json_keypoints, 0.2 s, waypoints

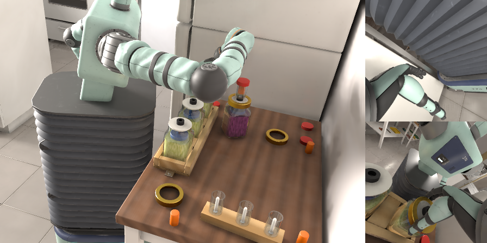R 349 -137 957, -1 -1 -100, -83 55 0, 68, tips 13 -3 105, 21 76 105, 5 81 105. L 52 284 513, 0 0 -100, -65 76 0, 81, tips 13 10 103, 18 -89 104, 3 -89 105. Base. Camera 184 -1212 1521, 8 83 -55, 100 -5 8
{"right": {"points": [350.2, -136.4, 1077.3, 386.3, -161.5, 957.2, 312.4, -112.8, 957.4], "thumb": [13.4, -2.8, 105.5], "index": [21.0, 76.1, 105.5], "middle": [4.6, 80.5, 105.4]}, "left": {"points": [52.0, 284.5, 633.3, 19.7, 322.9, 513.3, 84.7, 246.0, 513.4], "thumb": [12.7, 10.3, 103.3], "index": [17.8, -89.0, 104.3], "middle": [3.4, -89.5, 105.3]}, "base": [0.0, 0.0, 0.000]}

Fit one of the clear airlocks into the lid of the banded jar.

{"right": {"points": [352.3, -134.8, 1075.7, 380.0, -159.4, 955.7, 324.2, -110.8, 955.7], "thumb": [17.3, 14.0, 107.8], "index": [17.1, 62.3, 105.2], "middle": [3.2, 72.1, 105.2]}, "left": {"points": [53.3, 285.7, 633.5, 20.6, 323.5, 513.3, 86.0, 247.0, 513.6]}, "base": [0.1, 0.3, 0.001]}
